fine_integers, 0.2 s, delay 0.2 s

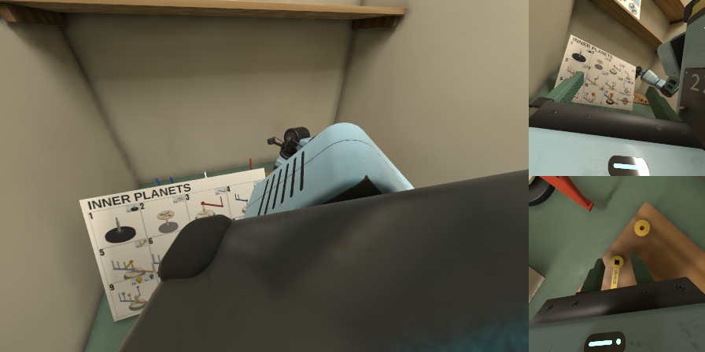R 189 -739 66, 35 -7 -94, -19 -98 0, 45. L 290 -2 181, 15 -94 29, -98 -10 17, 110. Base. Head -80 37. Camera 118 -86 553, 14 -79 -60, -98 -18 0
18852,-73874,6571,30389,-2901,5543,4548,28951,-153,18070,11399,-8019,13158,11000,0,0,0,-13899,6373

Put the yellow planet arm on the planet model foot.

18660,-73400,4778,30389,-2917,5533,4548,28954,-157,18062,11400,-8018,13156,11000,-19,-9,-2,-13897,6373
